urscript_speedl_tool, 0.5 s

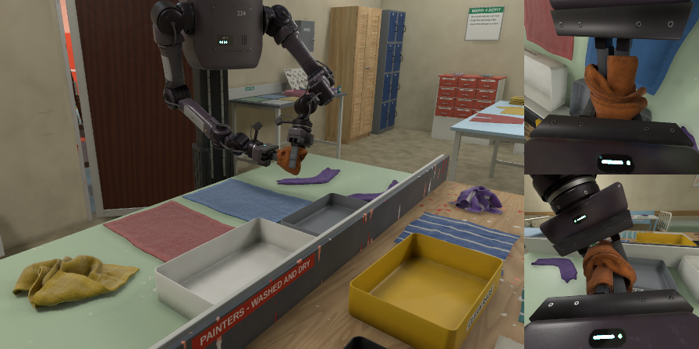R 96 385 1314, 88 18 -45, -44 -7 -89, 5. L 110 398 1301, -18 93 -33, 42 37 83, 37. Base. Camera 562, 0 31 95, 100 0 0

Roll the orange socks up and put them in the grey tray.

speedl(in_tool([0.000, 0.000, -0.005, 0.00, 0.00, 0.00]), a=5) # right
rq_move(226) # right
speedl(in_tool([0.001, 0.000, 0.000, 0.00, 0.00, 0.00]), a=5) # left
rq_move(209) # left
set_base([0.000, 0.000, 0.000])
